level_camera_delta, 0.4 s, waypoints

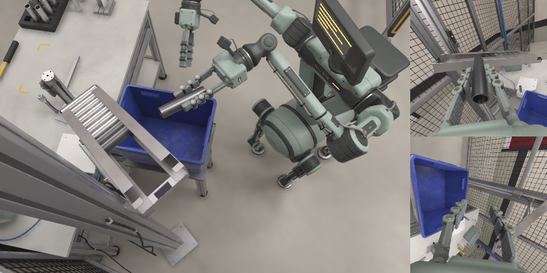R -95 895 629, -13 61 -78, -16 -79 -59, 56. L -72 698 379, -83 11 -55, -53 15 83, 29. Camera 2049, -3 93 37, 100 3 0

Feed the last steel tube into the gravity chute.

R500500500500500500500 L489429435473489502471
